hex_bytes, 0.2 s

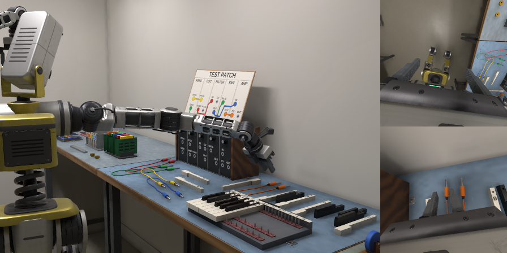R 308 421 1601, 50 78 39, 61 1 -79, 27. L -675 32 1682, 0 100 0, 92 0 39, 110. Base. Camera 495, 0 16 99, 100 0 0

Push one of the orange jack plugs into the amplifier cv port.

7EB8138597A381284FC01800800800800800800000800800800
